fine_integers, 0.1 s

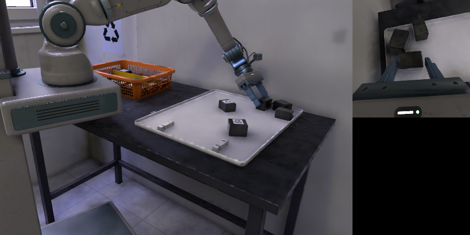R 709 -213 34, 11 -70 -71, -99 -15 0, 65. Base. Camera -158 -853 379, 54 75 -38, 82 -58 3
70872,-21310,3392,19152,-16395,7897,6451,0,0,0

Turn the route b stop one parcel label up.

70911,-21323,3263,19166,-16400,7915,6451,6,0,-5
